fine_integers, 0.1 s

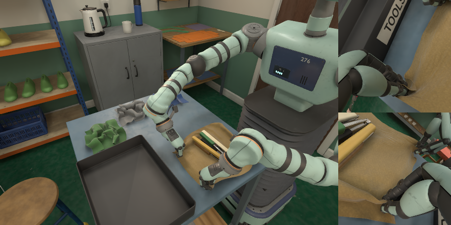R 595 -62 13, -17 1 -99, 0 100 1, 0, tips 13 30 105, 19 40 105, 3 40 104. L 598 111 28, -12 5 -99, -90 42 13, 0, tips 14 -36 106, 20 -43 106, 6 -40 106. Base. Camera 881 332 576, -42 -68 -60, -85 53 -1
59532,-6235,1344,19,-29753,-114,0,1256,3022,10541,1857,4007,10484,284,3959,10404,59800,11081,2803,16411,-25903,-1615,0,1422,-3555,10571,2004,-4303,10584,605,-4016,10601,0,0,0

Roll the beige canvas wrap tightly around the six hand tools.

59105,-6409,2328,24,-30261,-113,0,1573,5850,9271,1479,2251,9599,388,3378,10101,59399,10973,3795,16298,-26233,-1127,0,1547,-6158,9487,1529,-2625,9787,422,-3180,10129,11,-3,1
